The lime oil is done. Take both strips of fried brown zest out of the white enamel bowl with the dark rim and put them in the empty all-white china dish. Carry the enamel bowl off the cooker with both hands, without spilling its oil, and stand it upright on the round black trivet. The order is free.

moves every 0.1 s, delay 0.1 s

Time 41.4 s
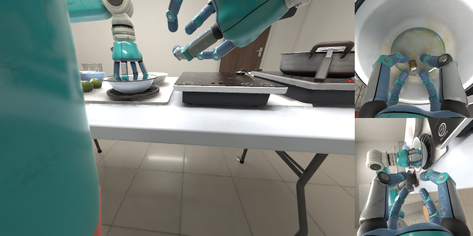C527 R504492310440529574458568440034t500476623i523500623m500524623r476500623e596480229 L464519351501600500501500600033t500523623i523500623m500477623r477500623e393475333

Lt500496500i496500500m500503500r503500500
Lm500504500r504500500
Lt500496500i496500500m500505500
Lt500496500i495500500m500504500r504500500
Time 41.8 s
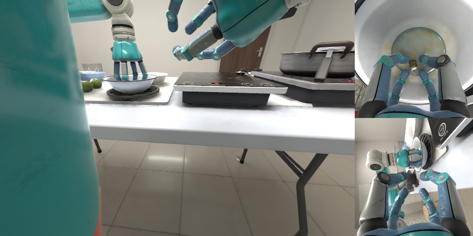C527 R504492310440529574458568440034t500476623i523500623m500524623r476500623e596480229 L464519351501600500501500600027t500520623i520500623m500479623r479500623e393475333

Lt500496500m500504500r504500500
Lt500496500i496500500m500505500r504500500
Lt500496500i495500500m500505500r504500500
Lt500496500m500505500r504500500
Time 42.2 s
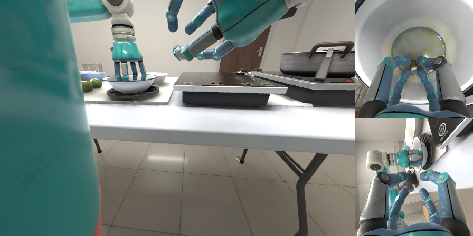C527 R504492310440529574458568440034t500476623i523500623m500524623r476500623e596480229 L464519351501600500501500600018t500516623i516500623m500484623r483500623e393475333

Lt500496500i495500500m500505500r505500500
Lt500496500i495500500m500505500r505500500
Lt500499500i495500500m500505500r505500500
L500500500t500501500i494500500m500506500r506500500
